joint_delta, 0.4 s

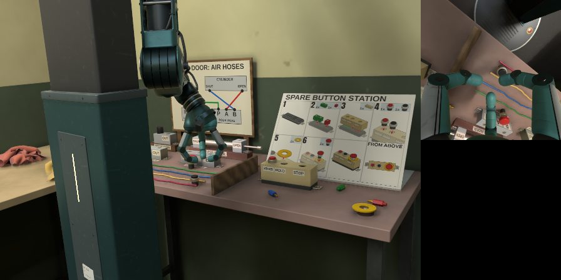R joints -45 -20 107 -37 -106 -66, 228 55 69, 1 -1 -100, -27 96 -1, 33, tips 0 -25 136, 21 12 136, -21 12 136. Torso joints 789. Base. Camera -522 -747 366, 68 70 -21, 71 -71 -6

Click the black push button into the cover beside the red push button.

R426516416542515604501t500500500i500500500m500500500 B500500500
